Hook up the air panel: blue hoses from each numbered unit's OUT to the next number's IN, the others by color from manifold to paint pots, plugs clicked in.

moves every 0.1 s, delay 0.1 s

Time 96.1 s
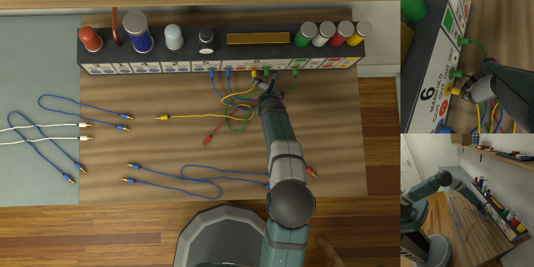C583 R552807334450557565573568497000t515539624i519554626m506545563e551696237

R498495515
R497495517
R496496518
R496496516t502509497i500489496
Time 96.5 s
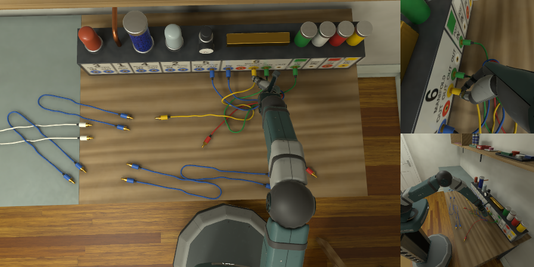C583 R552806336450557565573568496000t514539624i518554626m506545563e551697237

R496496516t501506498i499492497m500500502
Rt502506498i500491497m500499503
hold
Rm500499503
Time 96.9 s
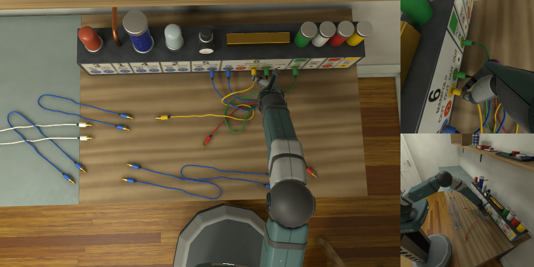C583 R552805336450557565573568496000t513541624i516556626m507544566e551697237

R496498513i502490497m500500502
R498499505502500500500t502500500i501494498m500500502
R499500497t502492501i500503499m500499504
R500500493t501487501i499509499m500498504
R502497489501500500500t501493501i500505499m500499504
